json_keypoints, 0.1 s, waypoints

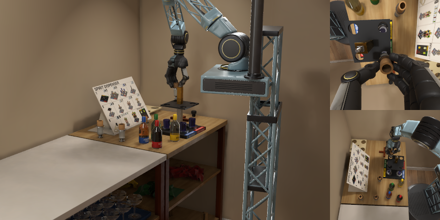R 457 -402 269, 4 0 -100, 93 -36 4, 28, tips 0 -24 175, 30 19 177, 0 28 179, -30 17 177. Base. Camera -310 2367 827, 28 -93 -24, -96 -29 1
{"arm": {"points": [452.1, -401.1, 388.8, 435.0, -392.9, 267.8, 479.8, -410.2, 269.9], "thumb": [0.0, -23.8, 175.4], "index": [30.3, 18.7, 176.9], "middle": [0.0, 27.5, 178.8], "ring": [-30.3, 17.3, 176.7]}, "base": [0.0, 0.0, 0.000]}

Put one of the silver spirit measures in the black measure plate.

{"arm": {"points": [449.7, -403.4, 360.4, 439.3, -397.8, 239.8, 470.9, -410.0, 241.2], "thumb": [0.0, -17.5, 173.5], "index": [30.3, 19.2, 176.8], "middle": [0.0, 16.2, 175.7], "ring": [-30.3, 17.9, 176.7]}}
